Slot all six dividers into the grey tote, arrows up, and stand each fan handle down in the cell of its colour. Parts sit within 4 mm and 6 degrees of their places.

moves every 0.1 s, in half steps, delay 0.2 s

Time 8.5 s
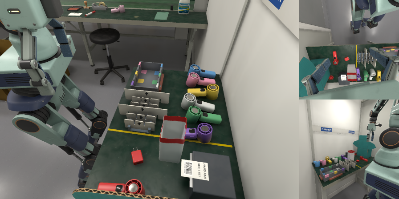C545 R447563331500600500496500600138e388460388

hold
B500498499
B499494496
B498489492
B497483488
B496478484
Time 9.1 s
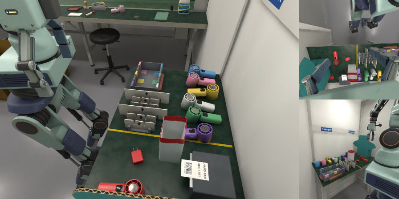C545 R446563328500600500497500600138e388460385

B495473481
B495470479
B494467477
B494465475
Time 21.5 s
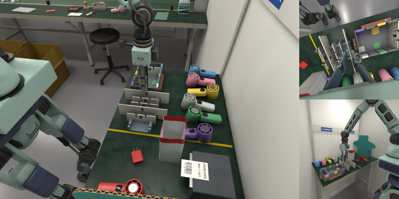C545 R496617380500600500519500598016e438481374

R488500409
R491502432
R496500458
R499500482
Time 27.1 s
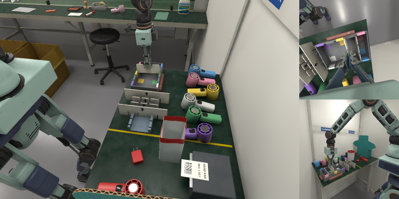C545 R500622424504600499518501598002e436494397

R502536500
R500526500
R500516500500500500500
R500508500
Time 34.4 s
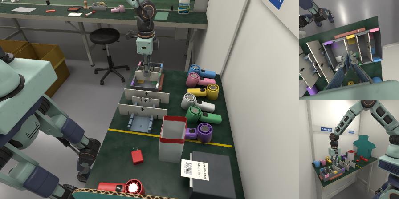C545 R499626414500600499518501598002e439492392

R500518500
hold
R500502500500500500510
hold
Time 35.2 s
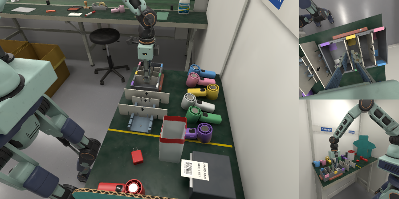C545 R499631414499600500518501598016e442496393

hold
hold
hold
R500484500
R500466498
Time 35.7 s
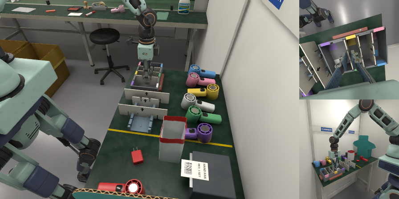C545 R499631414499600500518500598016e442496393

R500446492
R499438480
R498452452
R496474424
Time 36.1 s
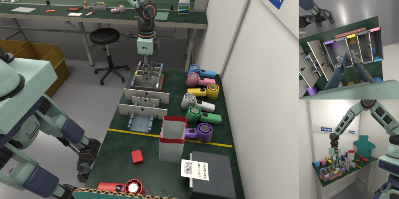C545 R499623413500600500518500598016e440492391

R494492404
R495500394
R495504392500500500500
R497502402
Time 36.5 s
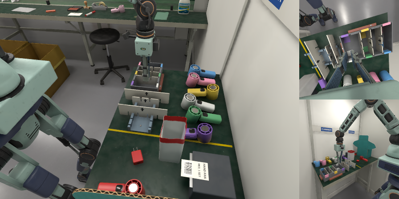C545 R497617393500600500518500598016e438483379

R496502424
R498500456
R499502480
R500500494
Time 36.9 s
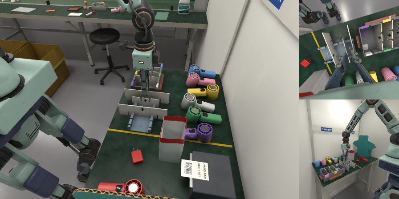C545 R496618377500600501518500598016e439480371

hold
hold
hold
R500514500
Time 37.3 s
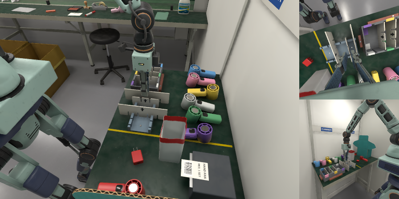C545 R496618376500600500518500598016e439480371

R500530500
R500542500
R502546500
R500542500
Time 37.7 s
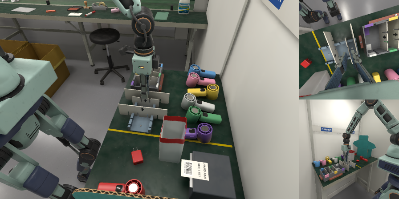C545 R496623376499600500518500598016e442483372

R500532500500500500484
hold
hold
hold
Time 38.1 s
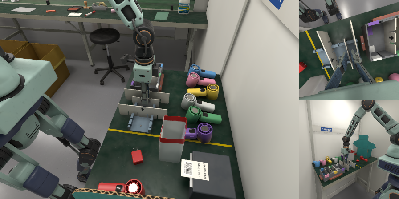C545 R496630376499600500518500598010e446487372

hold
hold
hold
hold
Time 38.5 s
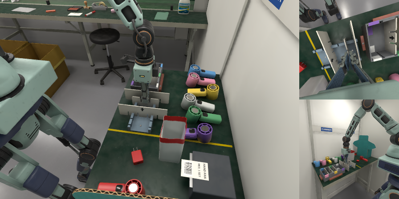C545 R496630376499600500518500598002e446487372

R500486500
R500470500
R500450500e470472501
R500434500e460466500
R500428508500500500500
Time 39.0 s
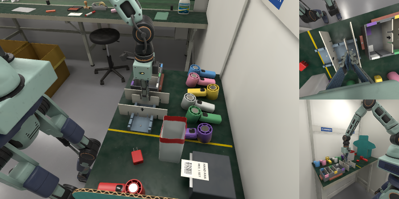C545 R497624376500600500518500598002e442484372

R499436522
R498458548498500496500
R499480572498500494500
R500494592498500494500
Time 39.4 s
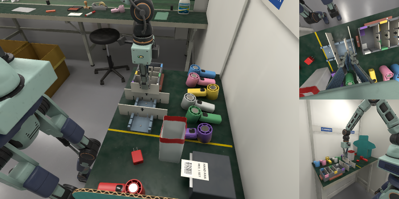C545 R496611381501600500518500598002e434477373

R500502596498500494500
R498512582500500494500
R497520558500500494500
R501526532
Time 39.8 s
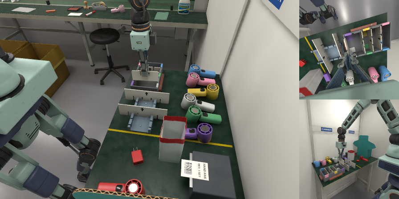C545 R496611400505600498518501598002e431480382

R501526514
R500516504
hold
hold
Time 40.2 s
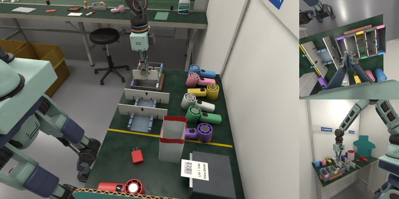C545 R496616405507600498518500598002e432483386

hold
R502506500
R502512500
R498516500502500500500
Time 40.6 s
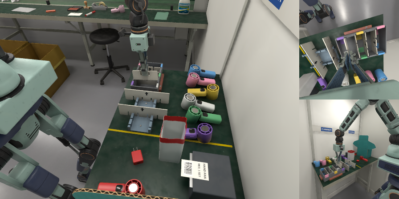C545 R496616404507600498518500598002e432483386

R494516500
R496516500502500502500
R500518500500500504500
R504530500502500510500
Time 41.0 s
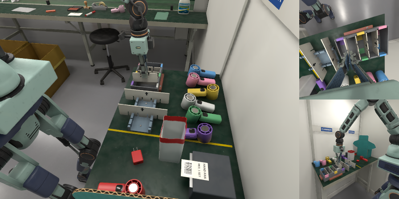C545 R496619404507600500518499598002e434484386

R506538500501500514500
R504540498
R502536500502500502500
R500526500
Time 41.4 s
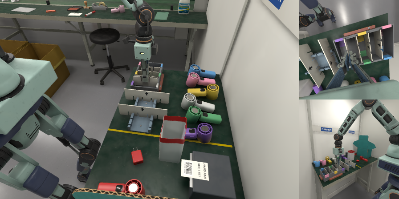C545 R497627404499600500518500598002e441490387

R502518500
hold
R500502500500500500510
hold
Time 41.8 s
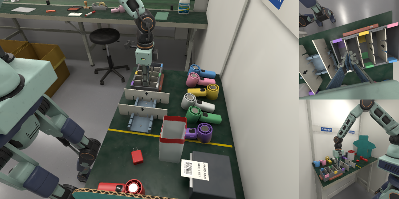C545 R497631404499600501518500598002e443492387

hold
hold
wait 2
R500486500
R500470498
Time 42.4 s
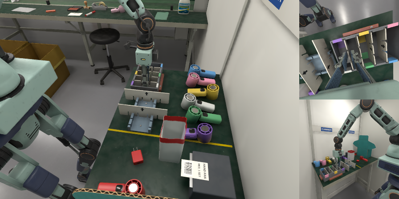C545 R497631404499600501518500598016e443493387

R500450494
R501440486
R502450466
R503468444
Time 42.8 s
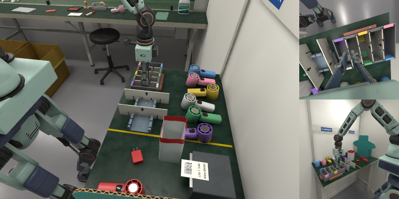C545 R497623403499600501518499598016e439487384

R505488426500500500500
R506500420
R505504436500500498500
R502502460
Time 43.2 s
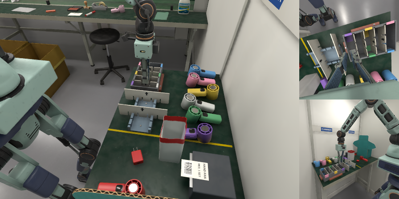C545 R497617393499600501518499598016e438483378

R501500484500500500500
hold
hold
hold
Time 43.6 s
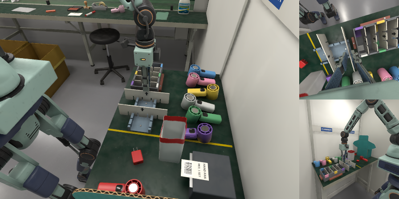C545 R498618383500600502519498598016e439482373

R500500500
R500502500
R500510500
R500520500
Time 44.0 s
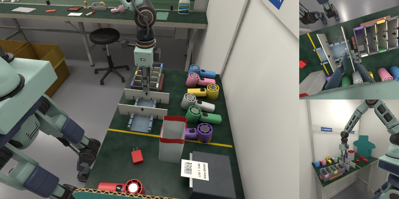C545 R498618383500600501519499598016e439482373

R500532500
R500538502
R500534502
R500524500500500500484
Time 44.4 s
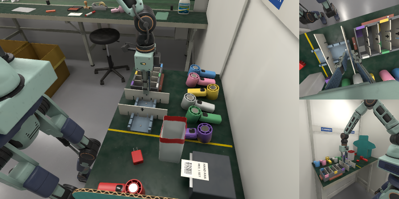C545 R498624383500600501519499598016e443485374

hold
hold
hold
hold
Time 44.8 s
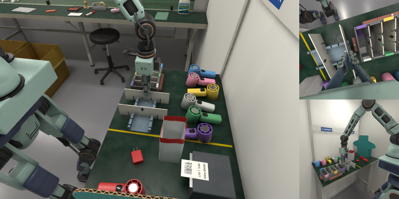C545 R498627383500600501519499598002e445487375

R500486500
R500470500
R498446500e468472501
R500430502e458466498
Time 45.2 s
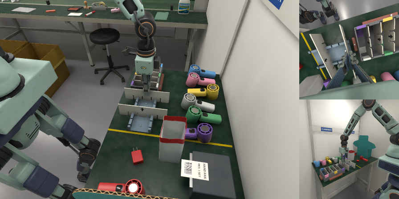C545 R498624383500600501519499598002e443485374

R500426508498510500500e460468498
R503432518498524502500e464476504
R506458536500546502500e477494523
R509484555500568502500
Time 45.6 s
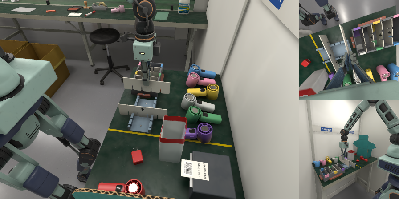C545 R498609385500600501527499596002e434478374

R509498564500580502500
R509500566500584500500
R511500567500586500500
R511500567500586500500
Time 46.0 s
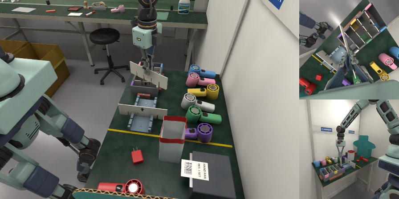C545 R500607398499600501574500567002e432482384

R511502567500586500500
R509502564500586500500
R509510555500572500500
R508520542500556500500
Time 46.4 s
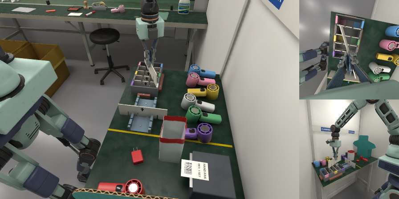C545 R503607412500600500600500510002e430488396

R505528524500534498500
R502526510500514498500
R500516502
hold
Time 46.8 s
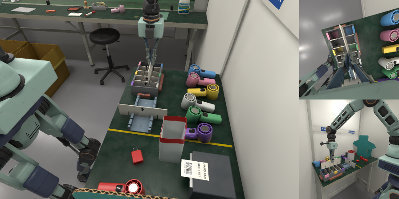C545 R504612418500600500598500482002e431494402

hold
hold
R500498496504500500500
R500498494506500498500
R500504494506500500500
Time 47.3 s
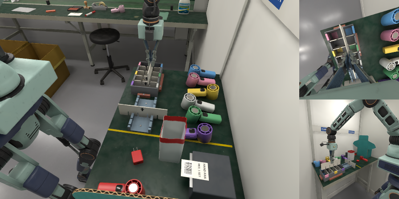C545 R504613418500600500598500482002e431494401

R500512500
R500516500
R500516500
R500516500
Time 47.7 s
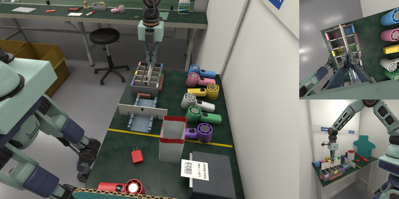C545 R504614418500600504598500482002e432494400

R500520500
R500528500
R500536500
R500540500
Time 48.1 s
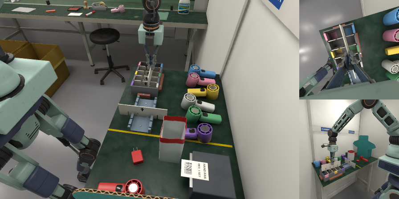C545 R504618418500600504598500482002e433495401

R500536500e507522514
R500528500e503516512
R500518500
hold
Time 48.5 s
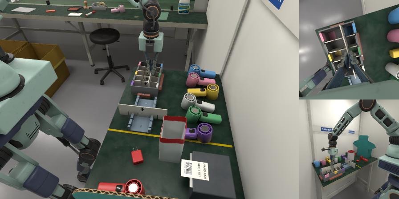C545 R504626418500600504598500482002e436500403

R500504500500500498510
hold
hold
hold
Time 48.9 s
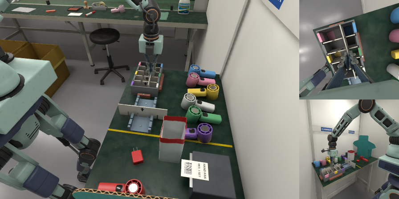C545 R504628418501600503598500482007e436501404

hold
hold
R500486500
R500470498
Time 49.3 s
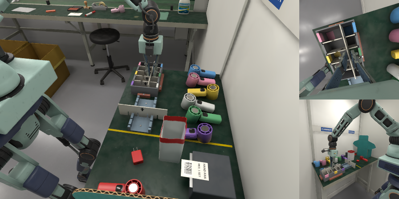C545 R504628418501600503598499482016e436501404

R497454488500492500500
R495452474500480500500
R492464452500462500500
R489484429498444500500
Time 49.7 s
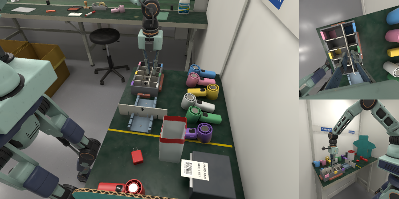C545 R503619415501600503599499489016e434494400

R486496411498430498500
R485500401498422498500
R483502397496418500500
R483502393496416500500
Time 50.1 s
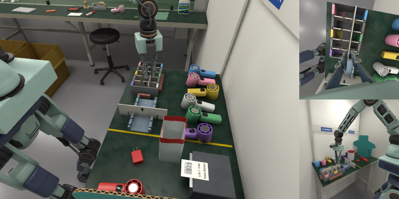C545 R500617397501600503593498537016e436486388

R483502397498418500500
R483500395498418500500
R485500403496424500500
R486502417496434500500
